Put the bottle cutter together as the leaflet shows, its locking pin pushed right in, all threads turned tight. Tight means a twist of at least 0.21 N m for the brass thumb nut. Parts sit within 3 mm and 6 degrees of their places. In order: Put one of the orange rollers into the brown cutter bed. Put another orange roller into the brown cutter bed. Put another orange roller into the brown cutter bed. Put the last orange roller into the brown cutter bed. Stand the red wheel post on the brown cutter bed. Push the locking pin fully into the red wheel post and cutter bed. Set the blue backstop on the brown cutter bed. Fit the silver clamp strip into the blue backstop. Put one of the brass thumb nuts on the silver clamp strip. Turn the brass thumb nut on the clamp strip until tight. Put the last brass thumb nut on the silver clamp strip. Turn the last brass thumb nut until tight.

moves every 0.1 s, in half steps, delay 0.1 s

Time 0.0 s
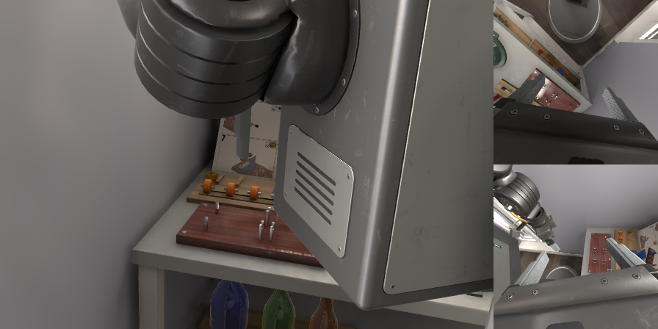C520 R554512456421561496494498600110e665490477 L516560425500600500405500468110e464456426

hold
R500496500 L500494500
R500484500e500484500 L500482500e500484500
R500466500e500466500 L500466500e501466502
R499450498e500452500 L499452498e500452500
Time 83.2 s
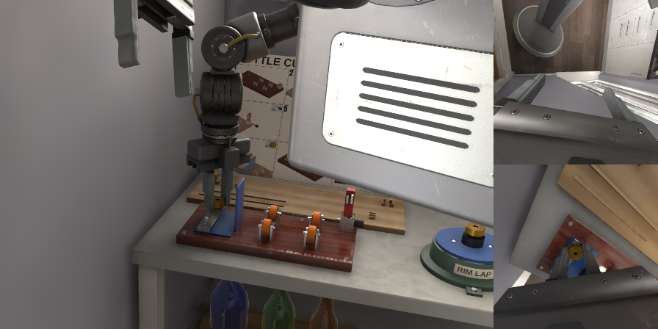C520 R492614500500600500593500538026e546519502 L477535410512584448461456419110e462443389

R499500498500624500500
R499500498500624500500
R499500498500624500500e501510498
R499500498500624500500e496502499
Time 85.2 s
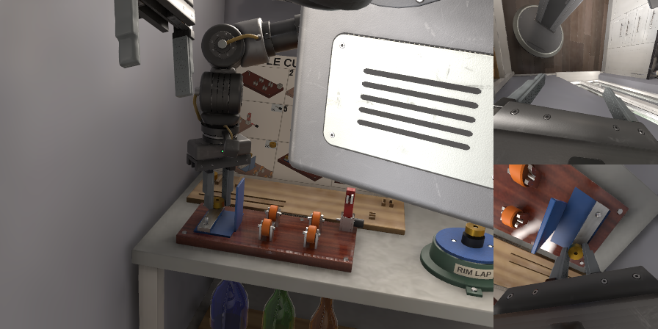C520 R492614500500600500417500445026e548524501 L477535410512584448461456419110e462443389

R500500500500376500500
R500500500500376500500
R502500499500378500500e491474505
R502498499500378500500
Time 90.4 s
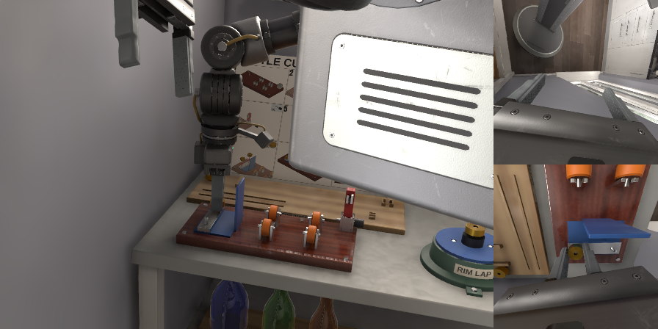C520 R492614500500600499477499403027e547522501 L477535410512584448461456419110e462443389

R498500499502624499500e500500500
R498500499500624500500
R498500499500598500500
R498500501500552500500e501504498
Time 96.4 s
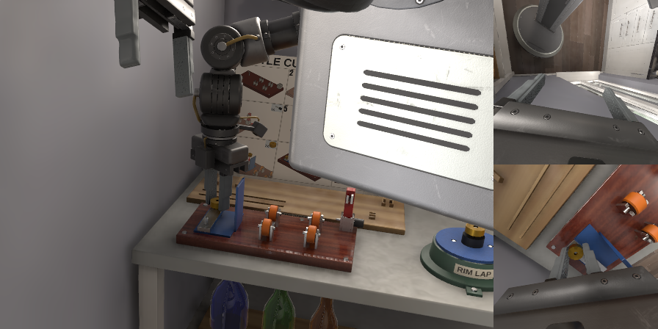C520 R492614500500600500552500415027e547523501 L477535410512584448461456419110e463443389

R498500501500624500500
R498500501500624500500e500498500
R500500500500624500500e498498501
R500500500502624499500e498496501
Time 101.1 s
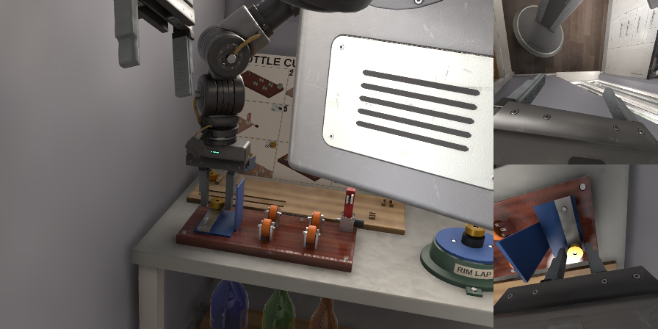C520 R492615500500600500408500540029e538505502 L477535410512584448461456419110e462443389

R498498501501622502500
R498498501500620500500
R498500501500614500495
R498500501501590502500
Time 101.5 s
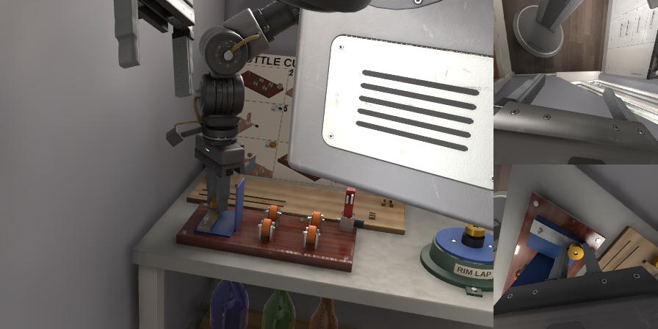C520 R492615500500600499468501595027e542510503 L477535410512584448461456419110e462443389

R498500501501562502500
R498500501500544500500
R498498501500540500500
R498498501500538500500
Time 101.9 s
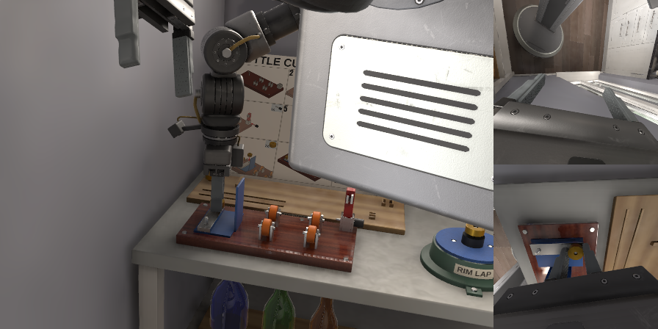C520 R492615500500600500508500600027e543512503 L477535410512584448461456419110e462443389

R498498501500544500500
R498500501502570499500
R498500501502600499500
R498500501500616500500
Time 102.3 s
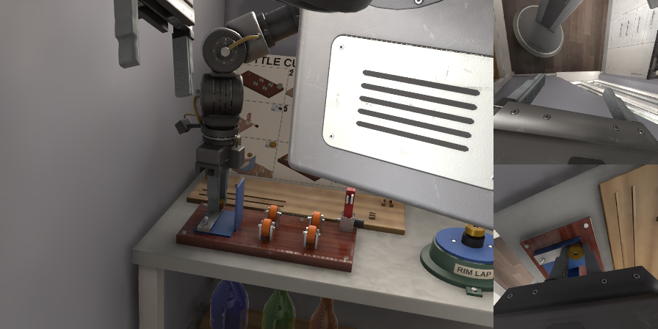C520 R492615500500600500542500591027e544515503 L477535410512584448461456419110e462443389

R498500501501614502500
R498500501501590502500
R498500501500560500500
R500500500500544500500
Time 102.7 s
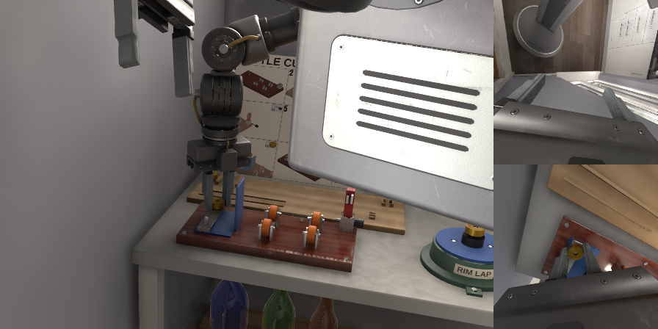C520 R492615500500600500594500534027e546520502 L477535410512584448461456419110e462443389

R498500501500540500500
R500500500500540500500
R500500500500544500500
R498500501502570499500
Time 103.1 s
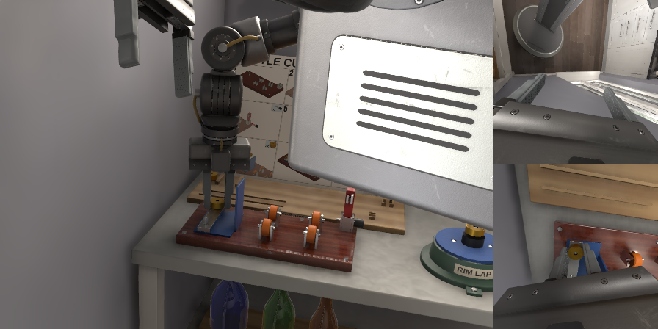C520 R492615500500600500600500505027e547522502 L477535410512584448461456419110e462443389

R500500500502598499500e499504498
R500500500500616500500
R499500498500620500500e498496501
R499500498500620500500
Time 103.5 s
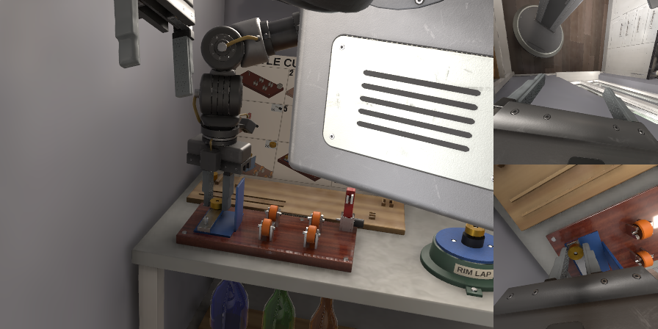C520 R492615500500600500586500450027e547523501 L477535410512584448461456419110e462443389

R499500498500616500500e496494501
R498500499500590500500
R500500500500486500500e502502499
R502500499500454500500
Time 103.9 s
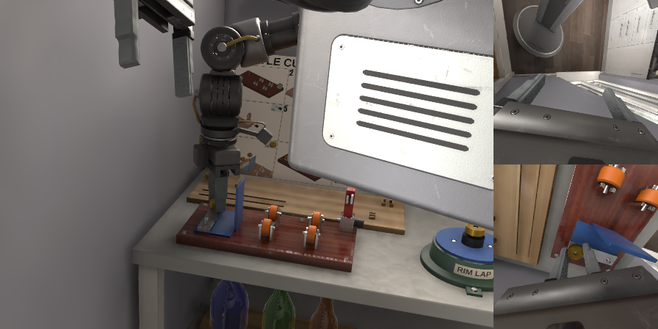C520 R492615500500600500527500404027e547523501 L477535410512584448461456419110e462443389

hold
hold
hold
R500500500500506500490
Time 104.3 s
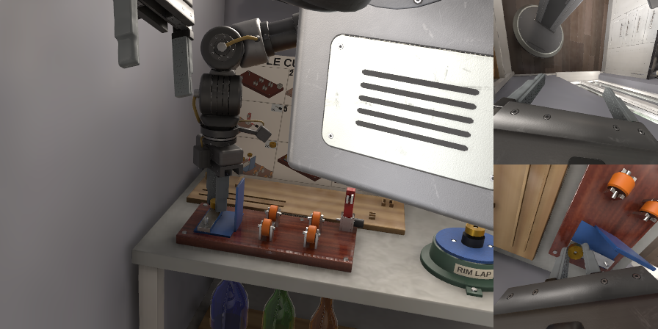C520 R492615500500600500547500412026e547523501 L477535410512584448461456419110e462443389

R500500500500514500500e498496501
R500500500500518500500
R500500500500518500500e499492502
R500500500500512500500
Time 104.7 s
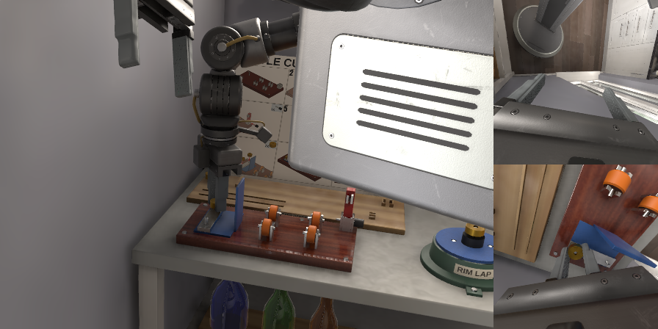C520 R492615500500600500540500408025e547523501 L477535410512584448461456419110e462443389

hold
hold
R500500500500516500500
R500500500500532500500
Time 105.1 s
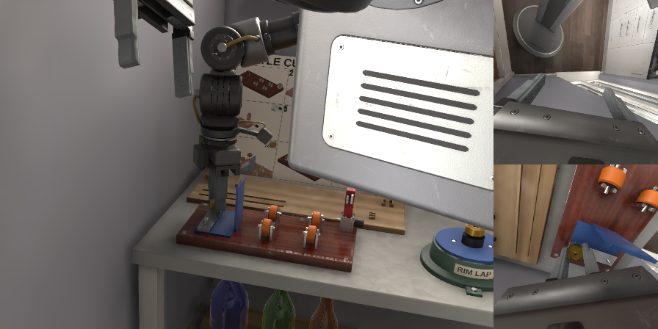C520 R492615500500600500534500406025e547522501 L477535410512584448461456419110e462443389

R500500500500540500500
R500500500500540500500e498498501
R499500498500540500500
R499500498500540500500e498494501
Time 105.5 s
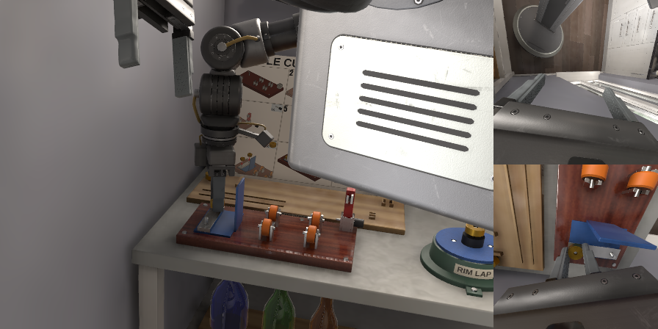C520 R492615500500600500508500400025e547523501 L477535410512584448461456419110e462443389

R500500500500486500500e500502500
hold
hold
hold
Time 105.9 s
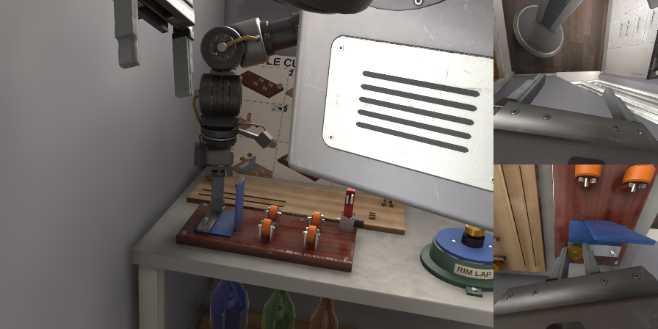C520 R492615500500600500510500401025e547523501 L477535410512584448461456419110e463443389

hold
R500500500500508500500
R500500500500516500500
R500500500500522500500e500496500
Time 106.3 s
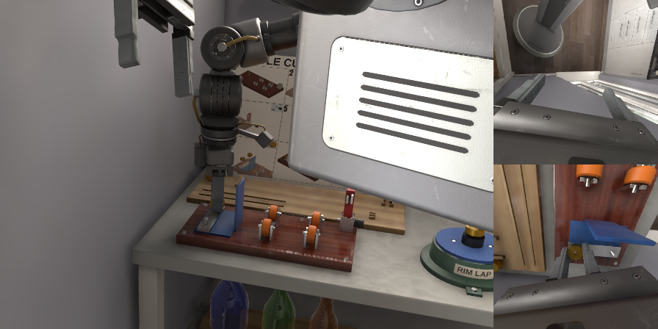C520 R492615500500600500506500400025e547523501 L477535410512584448461456419110e463443389

R500500500500522500500
R500500500500516500500e499490502
hold
hold
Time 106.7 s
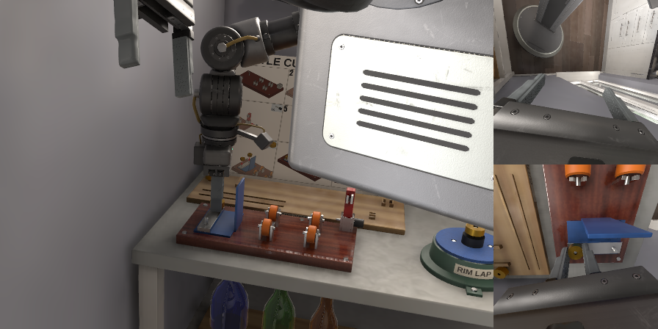C520 R492615500500600500497500400025e547522502 L477535410512584448461456419110e462443389

hold
R500500500500502500515
hold
hold
hold
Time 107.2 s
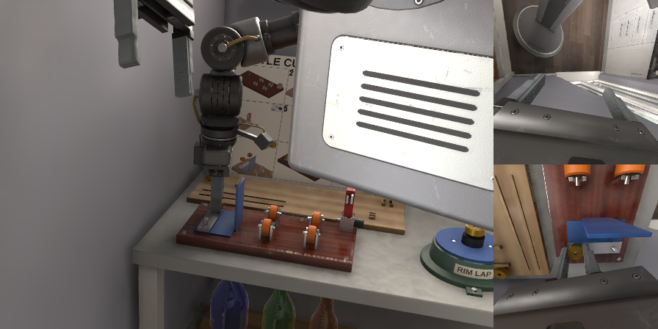C520 R492615500500600500496500400040e547522502 L477535410512584448461456419110e462443389

R500498500500502500500
hold
R500486500500500500500
R501466502500498500500e501470512
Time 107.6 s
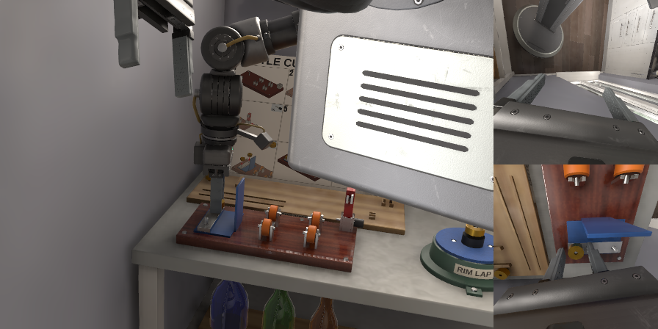C520 R492614500500600500496500400040e547521502 L477535410512584448461456419110e462443389

R501456516501478504500e506452521
R500466537502442508500e515456523
R501480554505414509500
R501490556507404510500
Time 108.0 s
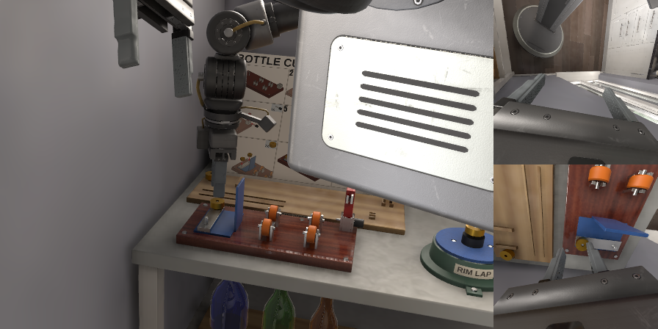C520 R492607506496600501529502404040e550513506 L477535410512584448461456419110e462443389

R500494552509404510500
R499496546511404509500
R499496546515404510500
R498496544515404510500
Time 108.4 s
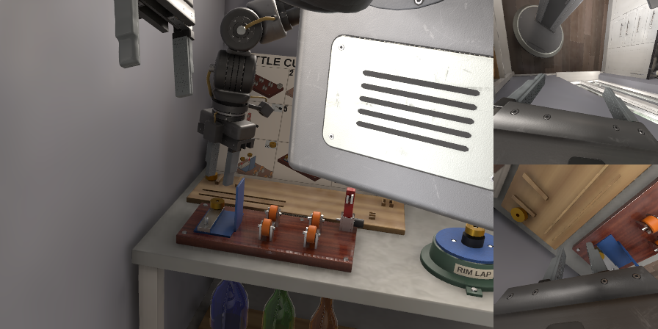C520 R492606515489599502577510437040e553510508 L477535410512584448461456419110e462443389

R498496544517404510500
R499498542519404509500
R499500542523404508500
R499500542525406507500
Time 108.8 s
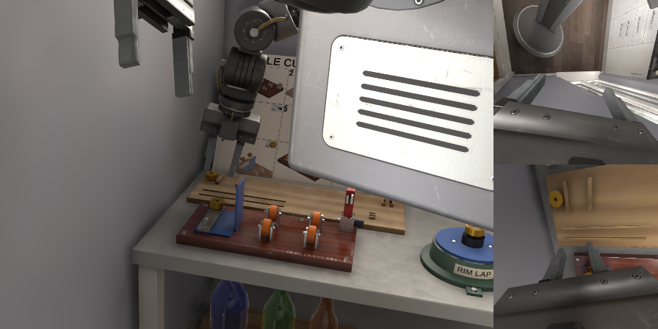C520 R491606525479598505597521509040e557506511 L477535410512584448461456419110e462443389

R498500544527408507500
R497500547529408506500
R499502546531408506500
R498502551531408506500
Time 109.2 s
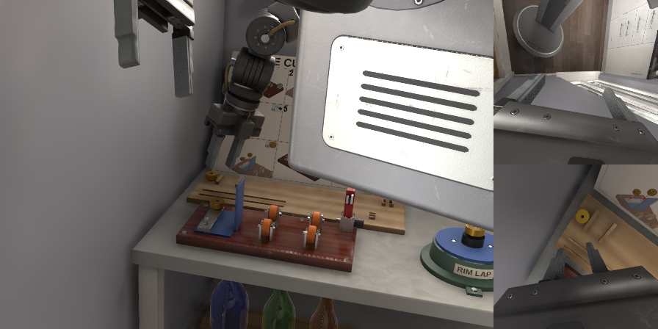C520 R491606533472596507576518563040e559504511 L477535410512584448461456419110e462443389

R497506555530414504500
R495512555530424504500e493520496
R491518542523446502500e493530490
R492520523511474501500e491534490
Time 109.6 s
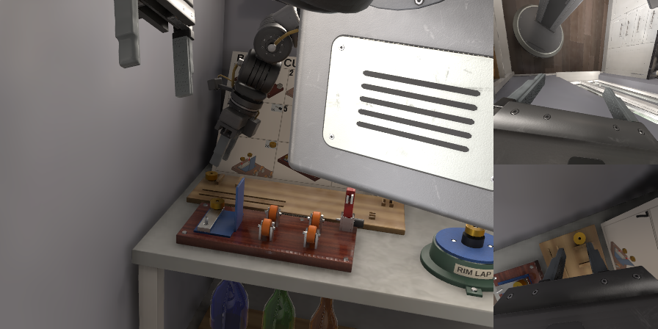C520 R490608545464593509526501597040e558507511 L477535410512584448461456419110e462443389

R493516506
hold
hold
hold
